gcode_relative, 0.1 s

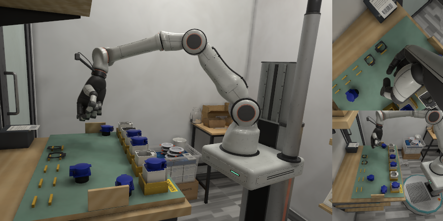R 660 -259 160, 14 81 -57, 30 -58 -76, 3, tips 25 49 154, 26 85 156, 9 62 105, -14 57 94, -30 56 85. Base. Camera 829 684 380, -48 -85 -19, -87 48 5

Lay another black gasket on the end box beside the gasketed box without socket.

G91 G1 X14.8 Y6.9 Z0.0 A-5.7 B-2.6 C6.9 S2.7
